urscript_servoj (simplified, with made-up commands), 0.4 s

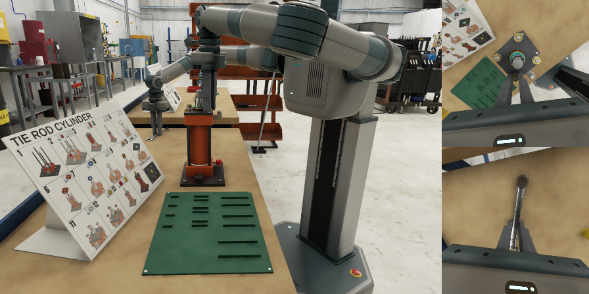R joints 103 81 -124 93 -89 68 -29, 485 -628 9, 1 0 -100, -65 76 0, 17. L joints 99 11 -83 103 -79 97 -150, 511 -46 249, 0 0 -100, -89 -46 0, 16. Torso joints 637. Base. Camera 962 745 430, -50 -80 -33, -85 53 1
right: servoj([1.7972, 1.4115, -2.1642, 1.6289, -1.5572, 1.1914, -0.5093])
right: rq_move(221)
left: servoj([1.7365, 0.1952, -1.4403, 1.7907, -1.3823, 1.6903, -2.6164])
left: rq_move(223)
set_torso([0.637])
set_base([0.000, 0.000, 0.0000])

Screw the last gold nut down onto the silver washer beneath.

right: servoj([1.7964, 1.4112, -2.1650, 1.6283, -1.5572, 1.1913, -0.5099])
right: rq_move(255)
left: servoj([1.7822, 0.1966, -1.4951, 1.7869, -1.3467, 1.6416, -1.7732])
left: rq_move(193)
set_base([0.000, 0.000, 0.0001])
